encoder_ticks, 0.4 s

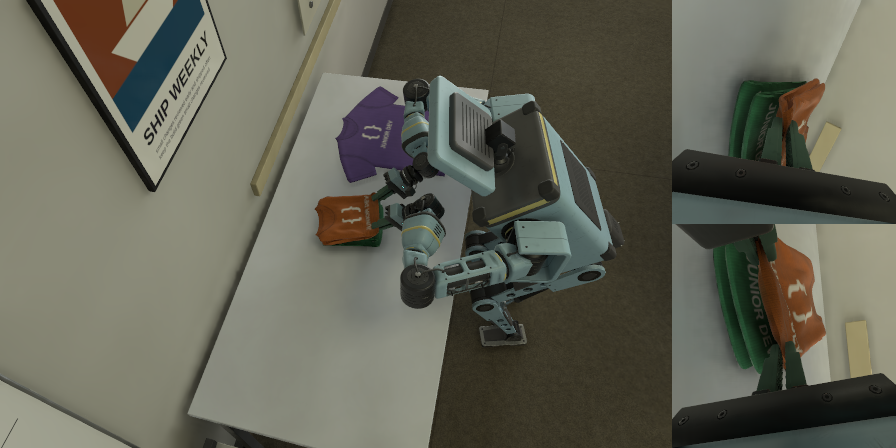R joints 122 36 -94 135 -155 82 6, 527 -67 77, 81 25 -53, 54 1 84, 6. L joints 131 24 -101 130 33 -95 17, 527 50 78, 83 -5 -55, 55 0 83, 7. Torso joints 249. Base. Camera 464 1060 1638, 11 -55 -83, -99 -4 -10
3438,2463,980,3584,281,2981,2118,6,3540,2319,902,3523,2420,968,2240,7,249,0,0,2048

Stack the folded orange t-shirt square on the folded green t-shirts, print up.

3426,2455,949,3606,220,3008,2142,5,3526,2310,876,3536,2368,949,2265,6,250,0,0,2048
